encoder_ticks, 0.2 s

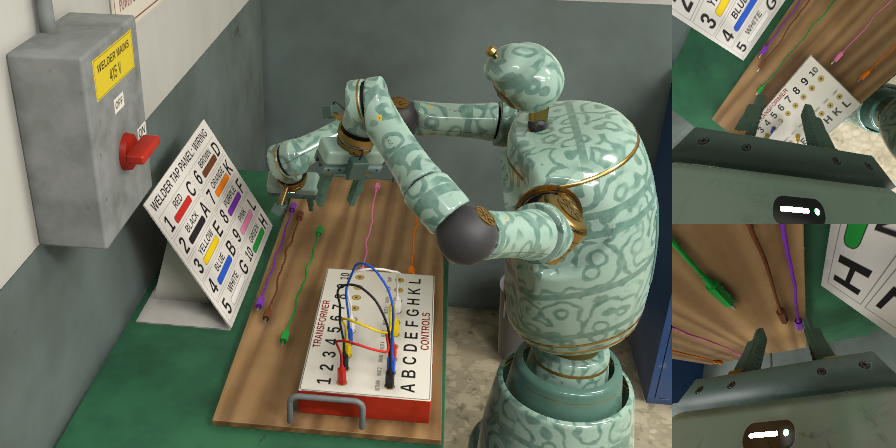R joints 113 -4 -109 45 135 -136 5, 646 -124 62, 0 -58 -81, 100 1 0, 52. L joints 140 57 -88 104 153 -122 32, 507 265 285, 26 -15 -95, -86 -48 -16, 52. Torso joints 184. Base. Camera 336 1649 993, 11 -87 -48, -99 -13 1
3331,2002,808,2559,3582,501,2108,52,3646,2693,1051,3230,3784,657,2412,52,184,0,0,2048

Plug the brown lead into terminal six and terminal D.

3325,1991,803,2543,3580,493,2106,52,3647,2694,1049,3229,3784,649,2408,52,184,0,0,2048
